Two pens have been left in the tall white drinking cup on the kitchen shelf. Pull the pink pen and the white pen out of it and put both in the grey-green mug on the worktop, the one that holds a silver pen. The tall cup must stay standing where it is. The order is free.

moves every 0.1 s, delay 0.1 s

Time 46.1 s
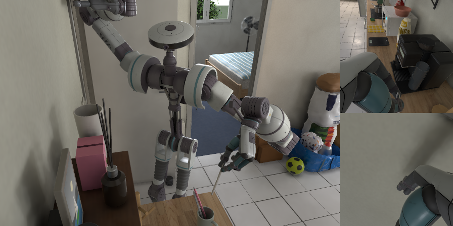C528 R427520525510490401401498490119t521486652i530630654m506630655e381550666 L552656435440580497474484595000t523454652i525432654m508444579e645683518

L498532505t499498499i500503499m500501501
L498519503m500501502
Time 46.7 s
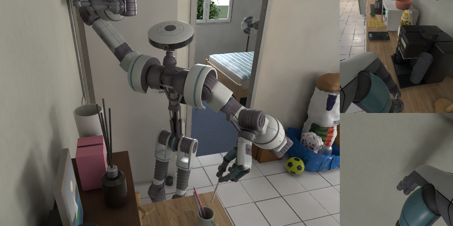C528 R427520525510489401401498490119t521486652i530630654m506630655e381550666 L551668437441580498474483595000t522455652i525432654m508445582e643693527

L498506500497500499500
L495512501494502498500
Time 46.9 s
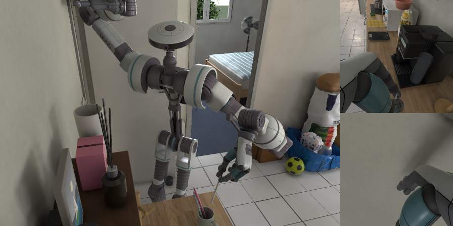C528 R427520525510490401401498490119t521486652i530630654m506630655e381550666 L551668437441580498474483595000t522455652i525431654m508445582e643693527

L491520502491503497500t500496499m500500501
L490525502490504496500t500497500
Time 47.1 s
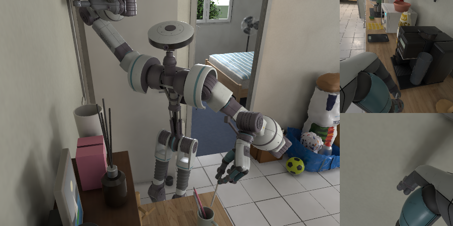C528 R427520525510490401401498490119t521486652i530630654m506630655e381550666 L550671437442581495475489596000t522455652i525431654m508445582e642695528

L492534502492503497500t500496499
L495539502t500497499
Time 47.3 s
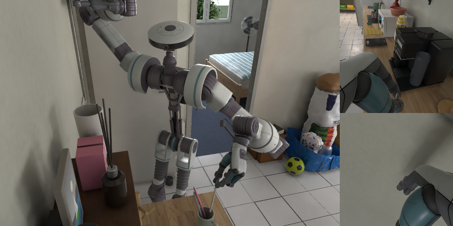C528 R427520525510490401401498490119t521486652i530630654m506630655e381550666 L548677437444583491478496597000t522455653i525431654m508445583e641699532

L497543502498500500500t501496499e494520530
L498542501t500497499
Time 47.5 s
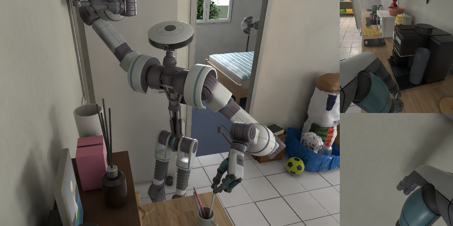C528 R427520525510490401401498490119t521486652i530630654m506630655e381550666 L547685437445583490479498598000t522455652i525431654m508445583e640704538

L498539501
L498536501
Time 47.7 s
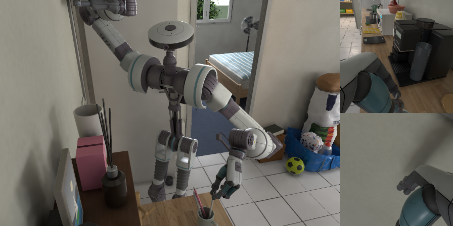C528 R427520525510489401401498490119t521486652i530630654m506630655e381550666 L547694437444582489479499598000t522455652i525431654m508445583e639707544

L498528501
L499519500
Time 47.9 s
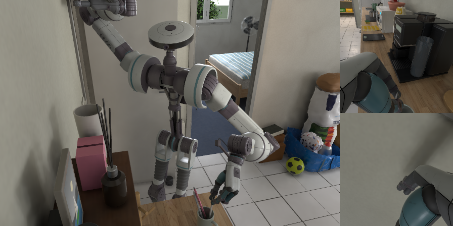C528 R427520525510490401401498490119t521486652i530630654m506630655e381550666 L546701437444582489479499598000t522455652i525431654m508445583e637710548

L499510500
hold
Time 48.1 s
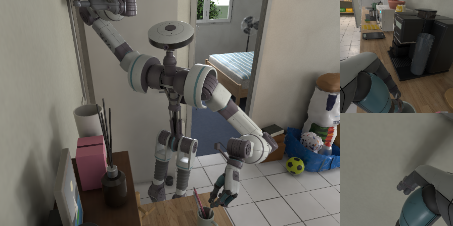C528 R427520525510490401401498490119t521486652i530630654m506630655e381550666 L546704437444582489479499598000t522455652i525431654m508445583e636712551

hold
Lt501496499i501504499
Lt501497500i501503500
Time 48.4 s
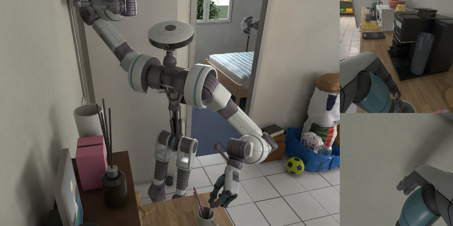C528 R427520525510489401401498490119t521486652i530630654m506630655e381550666 L546704438444582489479499598000t522454652i525432654m508445583e636712551

Lt500499500i500501500
Lt499500500i499500500
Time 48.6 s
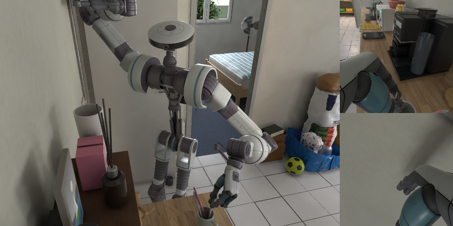C528 R427520525510490401401498490119t521486652i530630654m506630655e381550666 L546704437444582489479499598000t522454653i525431655m508445583e636712551

Lt500501499i500499499
hold
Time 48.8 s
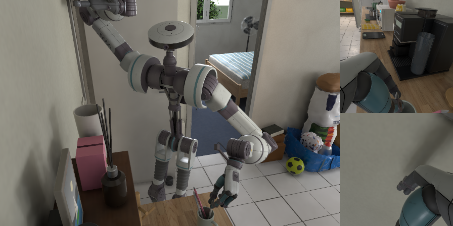C528 R427520525510490401401498490119t521486652i530630654m506630655e381550666 L546704437444582489479499598000t522455653i524431655m508445583e636712551

Lt500501500i500499500
Lt500502500i499498500
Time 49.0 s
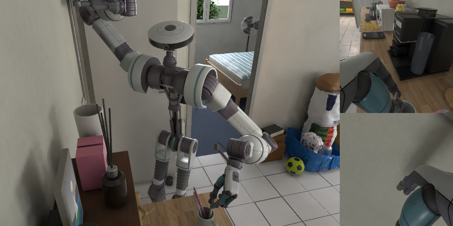C528 R427520525510490401401498490119t521486652i530630654m506630655e381550666 L546705437444582489479499598000t522456652i525430654m508445583e636712551

Lt500505500i499495500
Lt500508501i499491500m500501504
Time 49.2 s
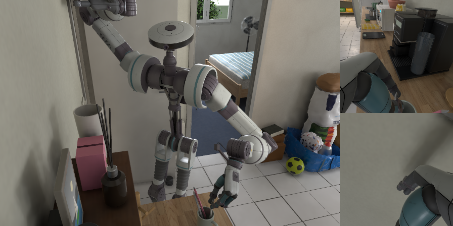C528 R427520525510490401401498490119t521486652i530630654m506630655e381550666 L546705437444582489479499598000t522457652i524429654m508445583e636712551

Lt500506501m500501506
Li499494501m500500506
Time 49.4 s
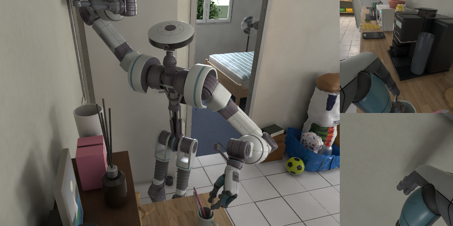C528 R427520525510489401401498490119t521486652i530630654m506630655e381550666 L546704437444582489479499598006t522462653i524424654m509446585e636712551

Lm500500506
Lt500501500m500500503
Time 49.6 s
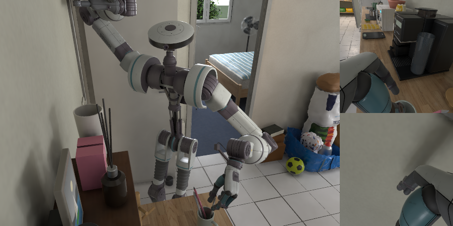C528 R427520525510489401401498490119t521486652i530630654m506630655e381550666 L546704437444582489479499598009t522463653i523421655m509446588e636712551

Lm500500503
hold
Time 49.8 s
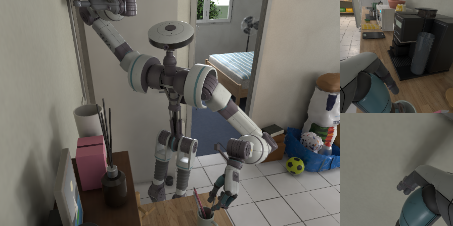C528 R427520525510489401401498490119t521486652i530630654m506630655e381550666 L546704437444582489479499598010t522464653i523419655m509446592e636712551

hold
hold
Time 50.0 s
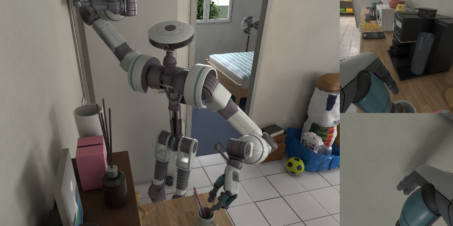C528 R427520525510489401401498490119t521486652i530630654m506630655e381550666 L546704437444582489479499598011t522464653i523419655m509446593e636712551

L501496500
L501489500
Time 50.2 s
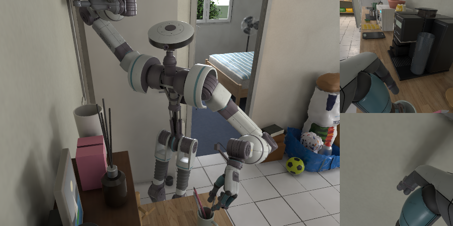C528 R427520525510489401401498490119t521486652i530630654m506630655e381550666 L546704437444582489479499598011t522464653i523419655m509446593e636712551

L502478499
L502467499
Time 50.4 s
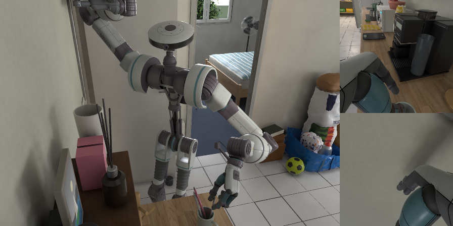C528 R427520525510489401401498490119t521486652i530630654m506630655e381550666 L547702437444582489478499598011t522464653i523419655m509446593e636712550

L505458497
L508453495e510477472
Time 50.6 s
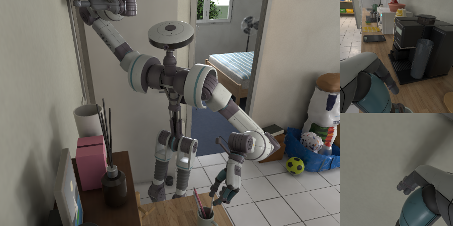C528 R427520525510489401401498490119t521486652i530630654m506630655e381550666 L547694437444582489478499598011t522464653i523419655m509446593e637710547

L511453493
L512456493
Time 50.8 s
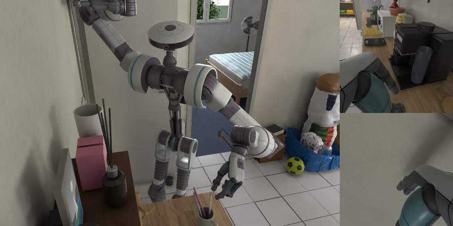C528 R427520525510489401401498490119t521486652i530630654m506630655e381550666 L549685436445582489478499598011t522464653i523419655m509446593e639706541

L512466494
L509475495
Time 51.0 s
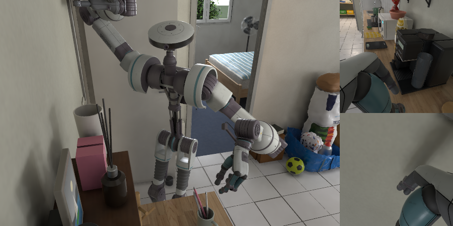C528 R427520525510489401401498490119t521486652i530630654m506630655e381550666 L551678435445582489478499598011t522464653i523419655m509446593e641701536

L505486496
L502494498
